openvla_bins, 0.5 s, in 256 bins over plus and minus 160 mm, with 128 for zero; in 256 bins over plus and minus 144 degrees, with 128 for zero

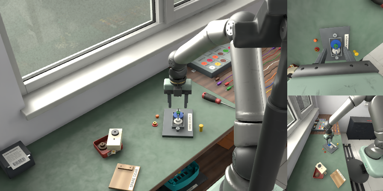R 145 39 1458, 6 79 61, 99 2 -11, 55. Base. Camera 1026, -6 -79 -61

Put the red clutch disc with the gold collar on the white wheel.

79 140 124 128 128 128 88 128 128 128
